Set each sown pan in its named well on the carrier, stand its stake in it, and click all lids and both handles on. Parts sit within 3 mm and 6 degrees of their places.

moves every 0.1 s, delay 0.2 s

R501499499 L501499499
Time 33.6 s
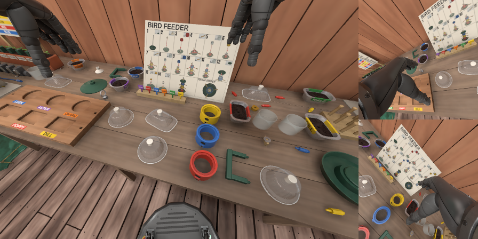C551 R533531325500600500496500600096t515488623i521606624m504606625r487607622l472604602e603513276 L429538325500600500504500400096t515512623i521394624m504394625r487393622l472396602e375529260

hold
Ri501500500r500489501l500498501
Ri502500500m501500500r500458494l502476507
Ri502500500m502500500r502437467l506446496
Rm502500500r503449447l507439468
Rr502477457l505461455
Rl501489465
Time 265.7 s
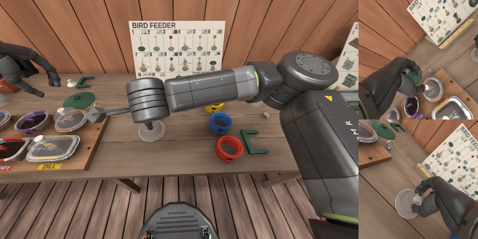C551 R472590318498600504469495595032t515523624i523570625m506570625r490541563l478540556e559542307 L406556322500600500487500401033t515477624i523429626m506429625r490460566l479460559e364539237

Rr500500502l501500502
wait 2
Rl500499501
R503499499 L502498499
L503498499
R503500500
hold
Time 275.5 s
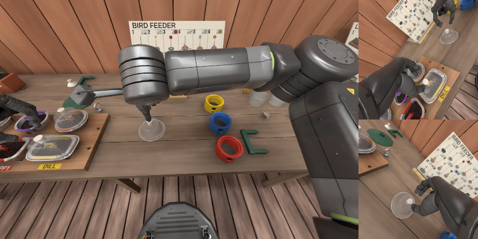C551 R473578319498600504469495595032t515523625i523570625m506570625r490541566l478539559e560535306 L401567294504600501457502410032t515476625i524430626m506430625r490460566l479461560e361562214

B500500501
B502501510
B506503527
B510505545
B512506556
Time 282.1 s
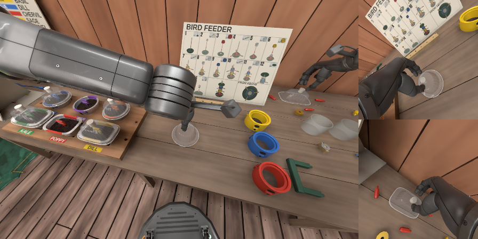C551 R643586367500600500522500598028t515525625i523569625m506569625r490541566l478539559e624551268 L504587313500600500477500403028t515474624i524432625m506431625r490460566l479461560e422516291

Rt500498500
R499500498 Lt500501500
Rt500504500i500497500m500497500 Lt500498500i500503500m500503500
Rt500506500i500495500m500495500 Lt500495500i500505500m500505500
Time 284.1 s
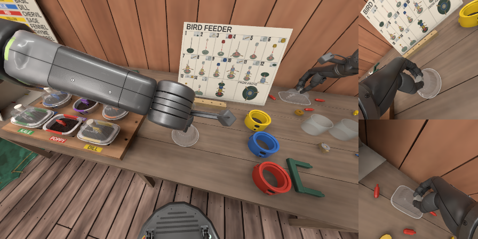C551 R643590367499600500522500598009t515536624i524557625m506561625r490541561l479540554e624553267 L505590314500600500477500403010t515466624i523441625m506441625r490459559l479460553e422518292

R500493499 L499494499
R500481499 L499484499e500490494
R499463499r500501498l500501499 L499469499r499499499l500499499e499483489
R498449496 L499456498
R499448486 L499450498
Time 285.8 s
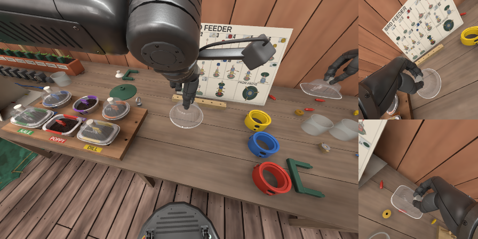C551 R643568352500600500522500598009t515536624i524557625m506561625r490542556l478542551e629548257 L504562313500600500477500403010t515466624i523441625m506441625r490458556l478458551e419506283

hold
hold
hold
B500502499
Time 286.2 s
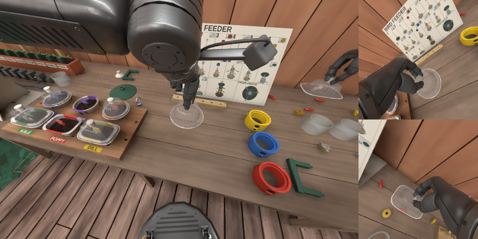C551 R644568352500600500522500598009t515536624i524557625m506561625r490542556l478542551e629548257 L505562313500600500477500403010t515466624i523441625m506441625r490458556l478458551e419506283

B500510496
B501521491
Rt501520493m500488495r499501500 B501532486
B502542482
B502550479
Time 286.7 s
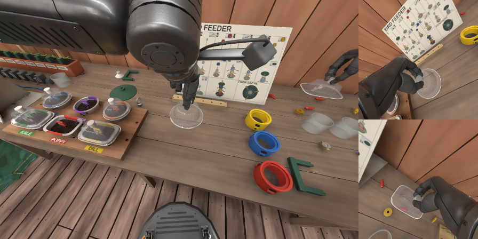C551 R643568352499600500522500598009t515536624i524557625m506561625r490542556l478542551e627548257 L504562313500600500477500403010t515466624i523441625m506441625r490458556l478458551e417506283

B503557476
B503563473
L499499499 B504567471
B504568471
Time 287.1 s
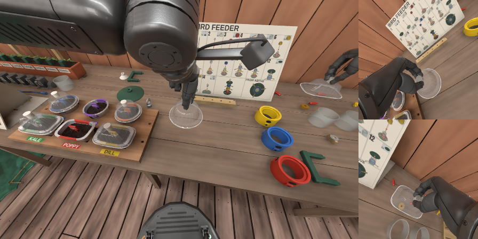C551 R643567352500600500522500598009t515535624i524557625m507561625r489543556l478542551e628548257 L504562313500600500477500403010t515466624i524441625m506441625r490458556l478458551e418507283

B504568471
B504566471
B504562473
B503557476
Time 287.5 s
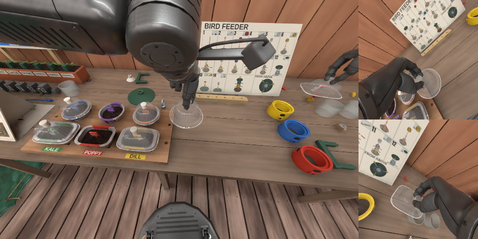C551 R643567352500600500522500598009t515535624i524557625m507561625r489543556l478542551e629548257 L504562313500600500477500403010t515466624i524441625m506441625r490458556l478458551e419506283

Ri498492497m499487494 B502549479
B502541482
B501531486
B501521491
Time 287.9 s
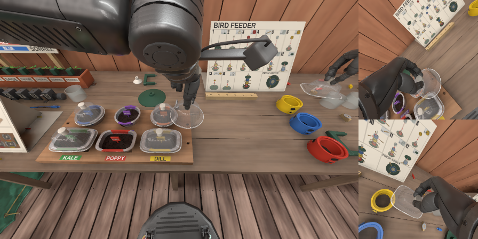C551 R644567352500600500522500598009t515535624i523557625m507561625r489543556l478542551e628548256 L505562313500600500477500403010t515466624i524441625m506441625r490458556l478458551e419506284

B500509496
hold
hold
hold
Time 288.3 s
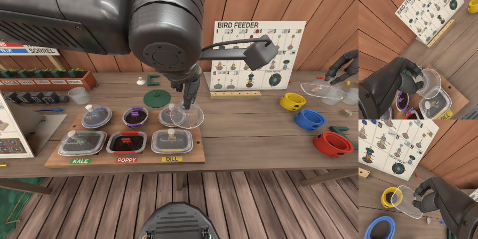C551 R644567352500600500522500598009t515535624i523557625m506561625r489543556l478542551e630548257 L505562313500600500477500403010t515466624i524441625m506441625r490458556l478458551e421506283

hold
hold
hold
hold
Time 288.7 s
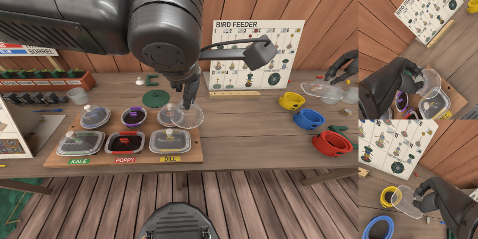C551 R644568352499600500522500598009t515535624i523557625m506561625r489543556l478542551e629548257 L504562313500600500477500403010t515466624i524441625m506441625r490458556l478458551e419506283

hold
R496485498 L490490502500499500500
R489472496 L479482507500498500500
R471467491500499500500 L463479513500496500500
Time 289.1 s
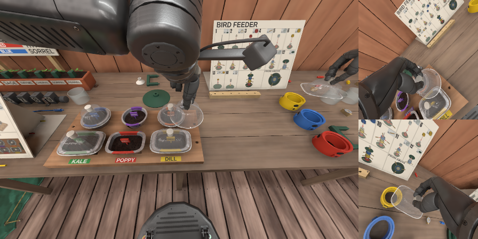C551 R644567352500600500522500598009t515535624i523557625m506561625r489543556l478542551e629548257 L504562313500600500477500403010t515466624i524441625m506441625r490458556l478458551e418506283

R454474486500498500500 L451484517500495500500
R442485483500498500500 L444489520500495500500e459511485
R439493482500498500500 L443492521500495500500e460512483
R438498481500497500500 L443492521501495500500e463513482
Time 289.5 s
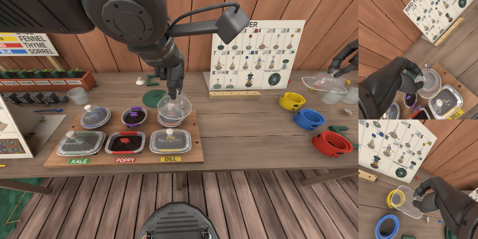C551 R634558349499600500521500598009t515535624i523557625m506561625r489543556l478542551e629546257 L493555318500600500482500402010t515466624i524441625m506441625r490458556l478458551e409508279

R438499481 L443492521501494500500e466515483
R438499481499497501500 L443492520501494500500e469515483
R437499481499497501500 L443493521500494500500e472516484
R437499481 L442493521500495500500e475516484
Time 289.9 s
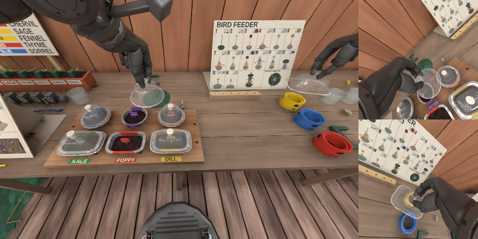C551 R611556343500600501518499598009t515535624i523557625m506561625r489543556l478542551e630547254 L471552327500600500488501401010t515466624i524441625m506441625r490458556l478458551e394513273

R438499482500498500500 L443493521500495500500e479514485
R438499482500497500500m499487493 L444492520500494500500
R438498481e488487520 L447492519501494501500
R438499481499497501500e485485524 L456494516501496501500
